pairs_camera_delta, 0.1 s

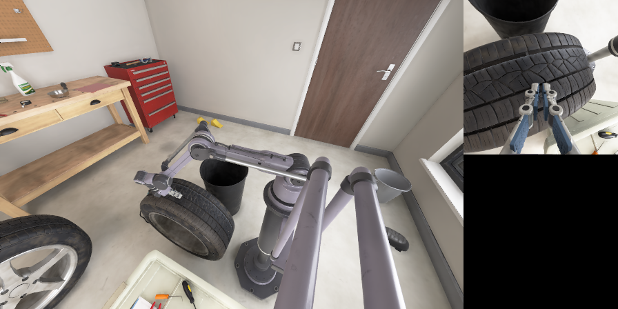R -295 221 847, 40 51 76, 71 35 -61, 5. Camera 1396, 0 -76 -64

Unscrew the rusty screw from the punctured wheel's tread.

position x=-1 y=+8 z=+8 rotation rx=-0.1 ry=-1.2 rz=+0.4 grip=-5
